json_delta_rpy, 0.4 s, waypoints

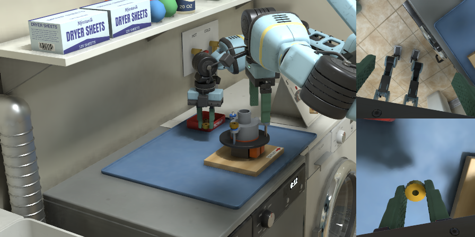R 495 -533 74, 1 0 -100, -94 35 -1, 27. L 432 -20 305, 0 0 -100, 0 -100 0, 110. Base. Camera 735 1301 794, -8 -93 -35, -99 10 -5

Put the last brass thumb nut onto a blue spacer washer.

{"right": {"position": {"x": -26.9, "y": 32.8, "z": 50.0}, "rotation": {"roll": 0.3, "pitch": 0.2, "yaw": 49.2}, "grip": 0.00}, "left": {"position": {"x": -0.2, "y": -0.1, "z": 0.8}, "rotation": {"roll": 0.0, "pitch": -0.1, "yaw": 0.0}}, "base": {"forward": 0.1, "left": 0.1, "turn_left": 0.0}}
